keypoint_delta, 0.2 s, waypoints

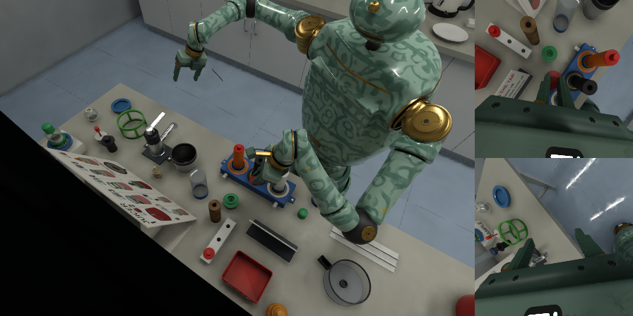R -196 720 895, -36 93 -2, 83 33 46, 80. L 79 711 415, -36 93 8, 20 -1 98, 14. Base. Camera 898, 2 82 57, 100 -3 0

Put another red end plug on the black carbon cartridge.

R500500500 L524491538502500492505500520 B500500500
